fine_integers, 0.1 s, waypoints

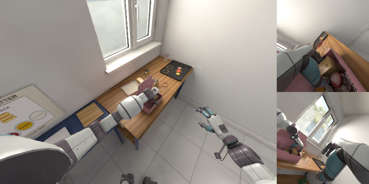R 488 -346 218, 70 26 -67, 60 31 74, 74, tips 21 11 153, 30 105 155, 6 105 154. L 749 -21 66, 32 13 -94, -84 49 -21, 51, tips 22 -19 153, 30 -89 155, 5 -91 154. Base. Head 11 48. Camera 124 14 803, 65 12 -75, 18 -98 0
48790,-34605,21849,13414,21022,8827,7374,2095,1095,15321,2979,10489,15484,590,10528,15449,74865,-2069,6555,-14293,24031,-703,5066,2151,-1888,15318,2972,-8924,15452,547,-9064,15444,0,0,0,1844,8441

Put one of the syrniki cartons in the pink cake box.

48808,-34596,21904,13407,21016,8832,7338,2068,1084,15345,2976,10510,15485,588,10497,15451,74840,-2032,4272,-14278,23991,-736,3569,2240,-4130,14926,2904,-7491,15161,576,-8264,15251,1,3,0,1892,8452
